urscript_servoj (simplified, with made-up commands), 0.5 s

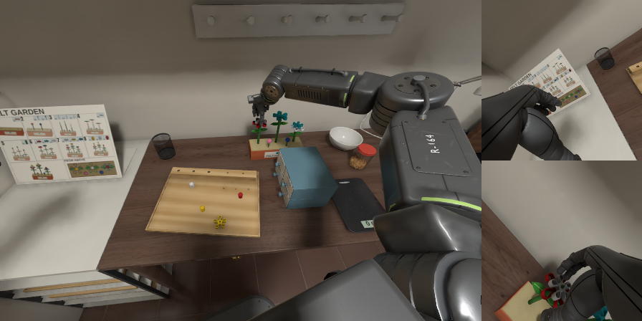R joints 106 47 -114 78 77 -52 45, 663 -307 217, 0 -1 -100, 99 -12 0, 51, tips 12 8 105, 20 71 106, 5 71 106, -8 34 55, -18 33 50. L joints 156 77 -134 119 88 -74 40, 458 336 353, 0 0 -100, -100 0 0, 81, tips 13 10 103, 18 -89 104, 3 -90 105, -11 -90 102, -24 -88 86. Torso joints 672. Base. Head -21 46. Camera 129 -28 594, 65 -25 -72, -35 -93 0
right: servoj([1.8548, 0.8188, -1.9933, 1.3607, 1.3492, -0.9006, 0.7917])
right: rq_move(95)
right: set_thumb([0.012, 0.008, 0.105])
right: set_index([0.020, 0.071, 0.106])
right: set_middle([0.005, 0.071, 0.106])
right: set_ring([-0.008, 0.034, 0.055])
right: set_little([-0.018, 0.033, 0.050])
left: servoj([2.7303, 1.3498, -2.3325, 2.0811, 1.5398, -1.2926, 0.6949])
left: rq_move(0)
left: set_thumb([0.013, 0.010, 0.103])
left: set_index([0.018, -0.089, 0.104])
left: set_middle([0.003, -0.090, 0.105])
left: set_ring([-0.011, -0.090, 0.102])
left: set_little([-0.024, -0.088, 0.086])
set_torso([0.672])
set_base([0.000, 0.000, 0.0000])
set_head([-0.3629, 0.7997])

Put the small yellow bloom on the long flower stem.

right: servoj([1.8391, 0.9364, -1.9842, 1.6133, 1.4322, -0.7760, 0.4799])
right: set_little([-0.017, 0.033, 0.050])
left: servoj([2.7304, 1.3484, -2.3321, 2.0799, 1.5405, -1.2925, 0.6947])
set_base([0.000, 0.000, 0.0004])
